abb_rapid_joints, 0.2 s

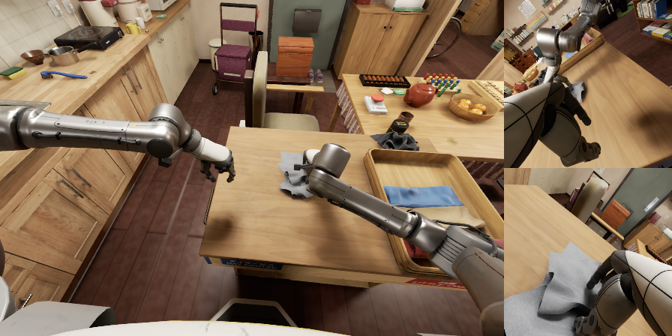R joints 31 39 -53 111 15 -77 65, 619 -166 21, 1 0 -100, 100 1 1, 32, tips 13 17 134, 16 85 135, 7 47 78, -11 44 71. L joints 67 67 -81 129 85 -39 -13, 500 127 123, 0 0 -100, -7 100 0, 18, tips 15 -27 134, 16 -75 136, 7 -46 80, -11 -44 71. Torso joints 745. Base. Camera 132 6 638, 63 4 -78, 7 -100 0
T_ROB_R: MoveAbsJ [31.5,39.1,-52.7,111.1,15.1,-77.5,64.8], vmax, fine, tool0;
T_ROB_R: g_MoveTo 32.4;
T_ROB_R: Set_thumb [13.1,17.3,133.7];
T_ROB_R: Set_index [16.1,84.7,135.3];
T_ROB_R: Set_middle [6.7,47.1,77.9];
T_ROB_R: Set_ring [-10.6,43.8,70.8];
T_ROB_L: MoveAbsJ [66.9,66.5,-81.3,128.7,84.5,-38.8,-13.2], vmax, fine, tool0;
T_ROB_L: g_MoveTo 18.0;
T_ROB_L: Set_thumb [14.6,-26.7,134.2];
T_ROB_L: Set_index [16.2,-75.4,135.6];
T_ROB_L: Set_middle [7.1,-46.5,79.8];
T_ROB_L: Set_ring [-10.7,-43.8,71.1];
Set_torso [744.9];
Set_base [0.0,0.0,0.0];

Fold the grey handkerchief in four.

T_ROB_R: g_MoveTo 31.7;
T_ROB_R: Set_thumb [13.2,17.9,133.9];
T_ROB_R: Set_index [16.2,84.0,135.3];
T_ROB_R: Set_middle [6.7,47.0,80.2];
T_ROB_R: Set_ring [-10.6,43.8,71.1];
T_ROB_L: g_MoveTo 17.7;
T_ROB_L: Set_thumb [14.8,-26.8,134.2];
T_ROB_L: Set_index [16.1,-75.4,135.7];
T_ROB_L: Set_middle [7.0,-46.7,79.7];
T_ROB_L: Set_ring [-10.7,-43.6,70.9];
Set_base [0.0,-0.1,0.0];
